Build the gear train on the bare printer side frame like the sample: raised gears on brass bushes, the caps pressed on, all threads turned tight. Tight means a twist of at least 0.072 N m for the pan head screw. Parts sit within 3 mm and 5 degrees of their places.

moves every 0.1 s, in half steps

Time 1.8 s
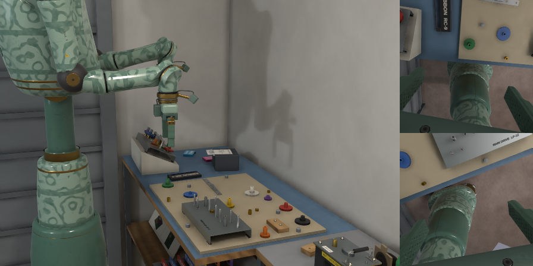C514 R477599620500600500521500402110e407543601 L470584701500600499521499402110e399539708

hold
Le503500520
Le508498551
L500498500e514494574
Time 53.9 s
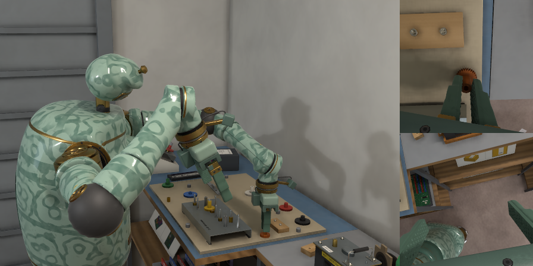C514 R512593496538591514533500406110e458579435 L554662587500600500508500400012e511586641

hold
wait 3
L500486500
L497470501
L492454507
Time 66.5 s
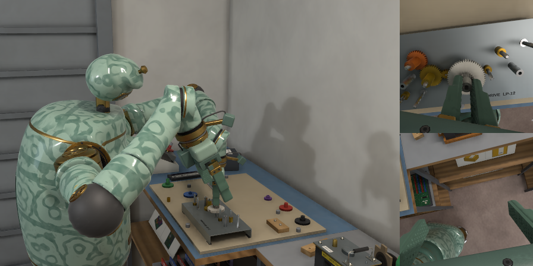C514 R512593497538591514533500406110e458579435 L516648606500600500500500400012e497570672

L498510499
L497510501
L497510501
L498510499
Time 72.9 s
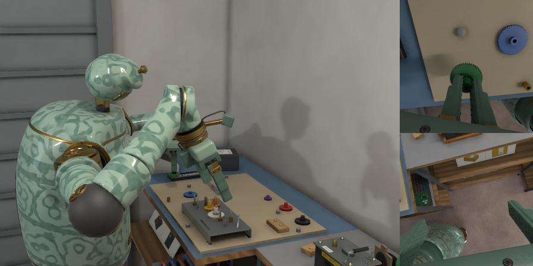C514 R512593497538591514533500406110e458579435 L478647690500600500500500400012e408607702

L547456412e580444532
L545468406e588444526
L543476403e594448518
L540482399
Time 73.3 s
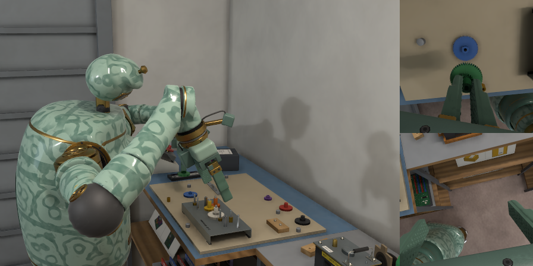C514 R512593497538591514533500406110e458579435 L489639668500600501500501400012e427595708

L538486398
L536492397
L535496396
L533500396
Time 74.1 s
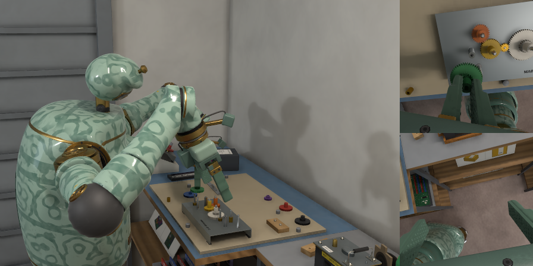C514 R512593496538591514533500406110e458579435 L501640627499600501499501400012e475572694

L500508455
L498506477
hold
L500498500
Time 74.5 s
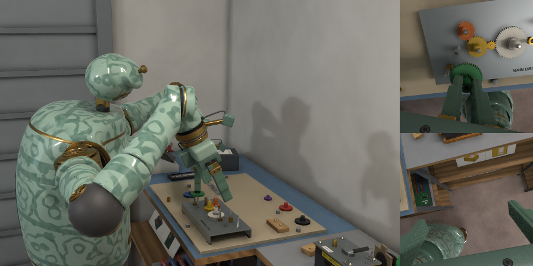C514 R512593497538591514533500406110e458579435 L501641622500600500500500400012e480571690

hold
hold
L499504502
L499508502
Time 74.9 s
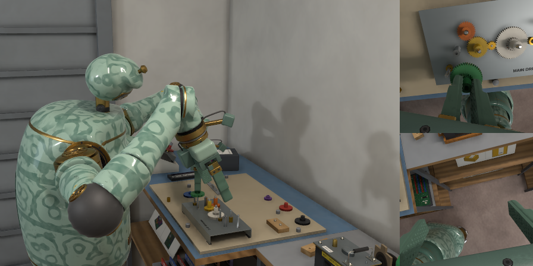C514 R512593496538591514533500406110e458579435 L501641622500600500500500400012e480571690

L500512500
L500512500
L500510500
L498510499
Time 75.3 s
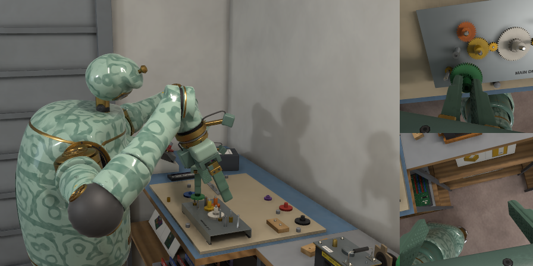C514 R512593497538591514533500406110e458579435 L501644622500600500500500400012e481572690

L498510499
L499510502
L499510502
L498512499
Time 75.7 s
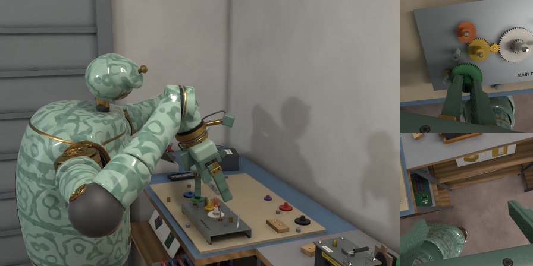C514 R512593497538591514533500406110e458579435 L501646622500600500500500400012e481574690

L498512499
L497510501
L499510502
L497510501
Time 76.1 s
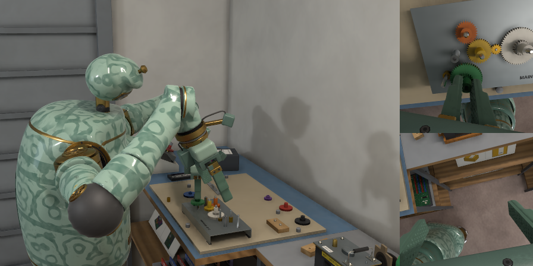C514 R512593496538591514533500406110e458579435 L501649622500600500500500400012e482575690

L498512499
L498512499
L499510502
L499510502
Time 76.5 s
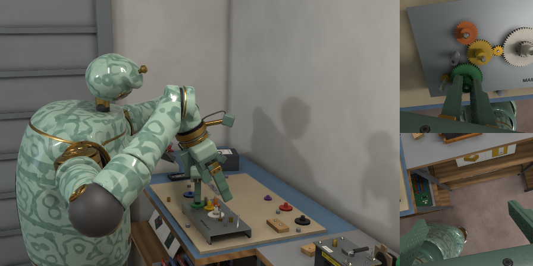C514 R512593496538591514533500406110e458579435 L501651622500600500500500400012e482576690

L497510501
L498506499
L498502499500500500510
L499500502500500500508
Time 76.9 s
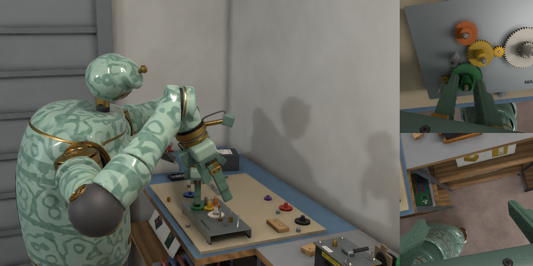C514 R512593497538591514533500406110e458579435 L501653622500600500500500400022e483577690

hold
hold
hold
hold
L498480499
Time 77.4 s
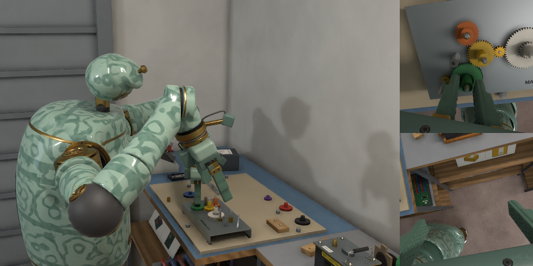C514 R512593497538591514533500406110e458579435 L501652623500600500500500400020e483577690

L503462499
L522462505
L545472509500500500503
L571478516
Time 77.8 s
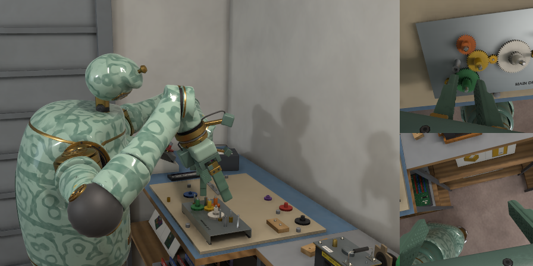C514 R512593497538591514533500406110e458579435 L508645624500600500499500400023e482574690

L587482519
L595486521
L596490522
L596494522
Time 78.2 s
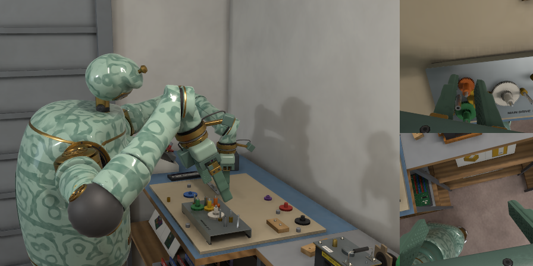C514 R512593497538591514533500406110e458579435 L528642629499600500500500400023e485574687

L597498520
L599502521
L596506522
L595510521
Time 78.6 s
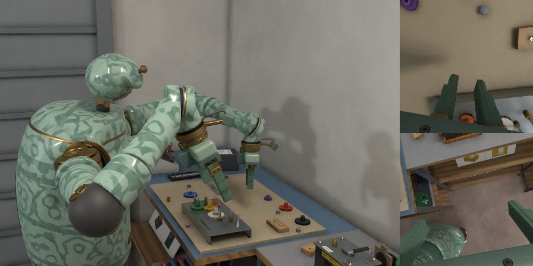C514 R512593497538591514533500406110e458579435 L549643633499600499500499400023e492576680

L595512521
L595518521
L593526520
L583532517
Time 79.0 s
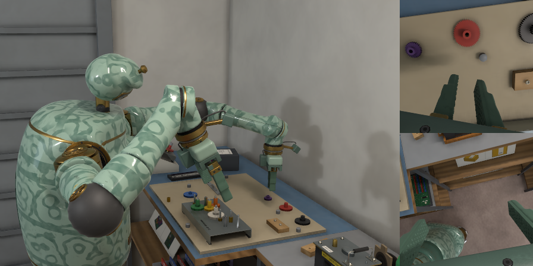C514 R512593497538591514533500406110e458579435 L569648638499600499500499400023e501582668

L571534516
L550534512
L530528506
L514516503
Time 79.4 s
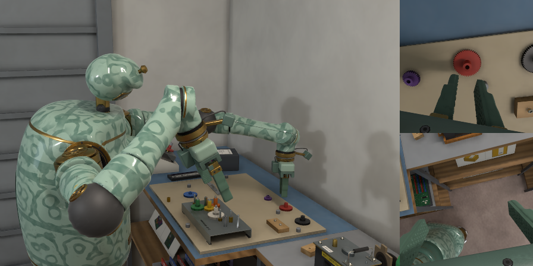C514 R512593497538591514533500406110e458579435 L578654640499600499499499400023e507589655

L504506500503500499500
hold
hold
L508516502
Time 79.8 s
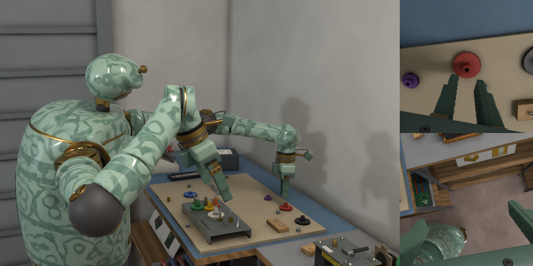C514 R512593497538591514533500406110e458579435 L579655640500600500500500400023e508590654

L514534503
L511540501
L504532500
L500522500
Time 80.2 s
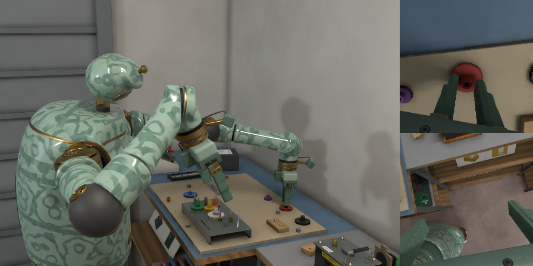C514 R512593496538591514533500406110e458579435 L580662640500600500500500400023e509595647

L498512499
L500504500
hold
hold
L499498502500500500477
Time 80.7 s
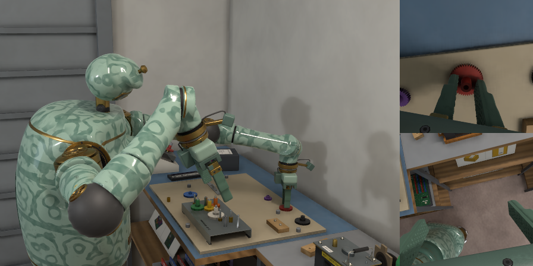C514 R512593497538591514533500406110e458579435 L580664640500600500499500400023e509596646

hold
hold
hold
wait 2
L498486499
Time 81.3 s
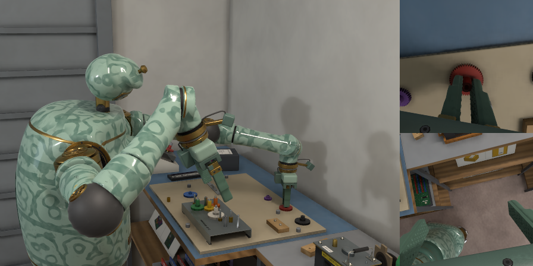C514 R512593497538591514533500406110e458579435 L581664640500600500500500400012e509596646

L496470498
L487456498
L470448498500498500500e483452570
L445440494e469440592
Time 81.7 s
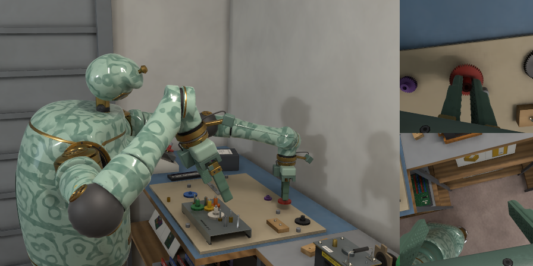C514 R512594496538591514533500406110e458579435 L578655640500600501500501400012e507590655

L420438491497496501500e457440599
L404446490e449448591
L397458491499496502500
L396470488
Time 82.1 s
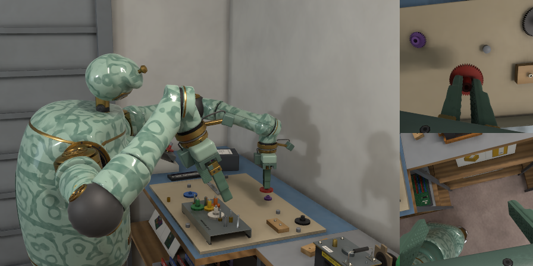C514 R512593497538591514533500406110e458579435 L559644638502600500502500400012e497578675

L395476487498498504500
L392482488498496504500
L390488487
L390494487501498503500
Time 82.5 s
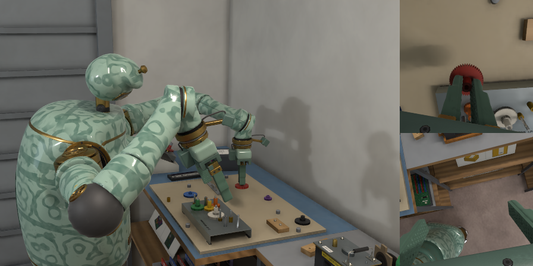C514 R512593497538591514533500406110e458579435 L540640635501600500505500400012e486574686

L390496487501496503500
L392500488
L392504488499498502500
L400508490499498502500
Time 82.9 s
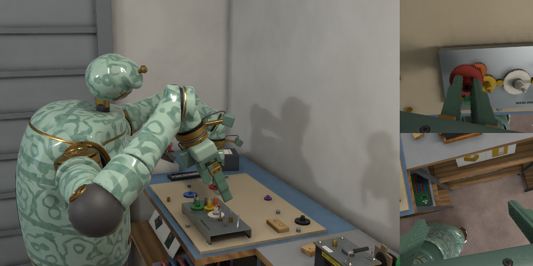C514 R512593497538591514533500406110e458579435 L514640632501600500507500400012e477573693

L413510490499496502500
L435510492
L454510494
L475506496
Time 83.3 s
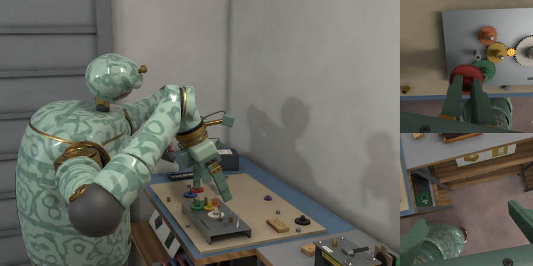C514 R512593497538591514533500406110e458579435 L500642630501600500508500400012e473575696

hold
L498500499
hold
hold
L499504502
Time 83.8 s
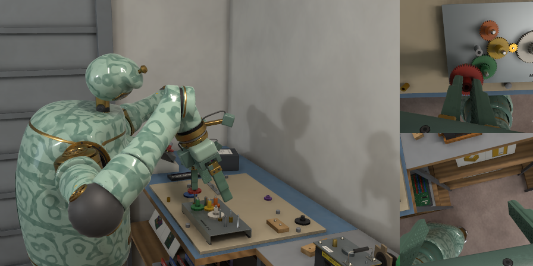C514 R512593497538591514533500406110e458579435 L498643630500600500508500400012e473575696

L499508502
L499510502
L500510500
L500512500
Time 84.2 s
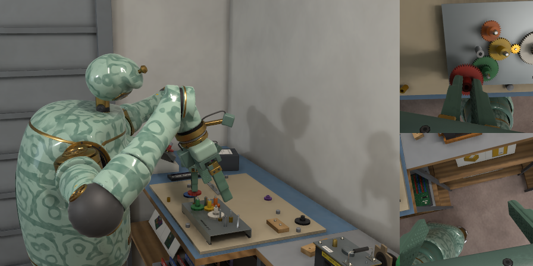C514 R512593497538591514533500406110e458579435 L498645630500600500508500400012e473576697

L500512500
L500510500
L498510499
L497510501
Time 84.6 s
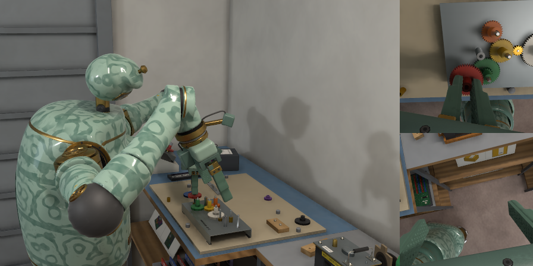C514 R512593497538591514533500406110e458579435 L498647630500600500508500400012e473577696

L499510502
L500510500
L500512500
L500512500
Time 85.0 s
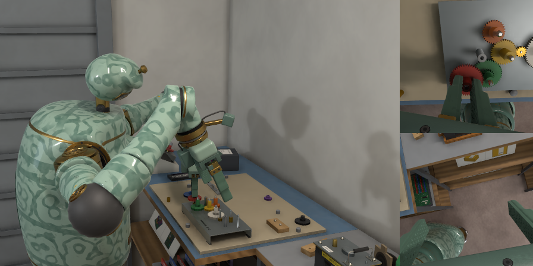C514 R512593497538591514533500406110e458579435 L498650630500600500508500400012e474578696

L498510499
L498510499
L500510500
hold
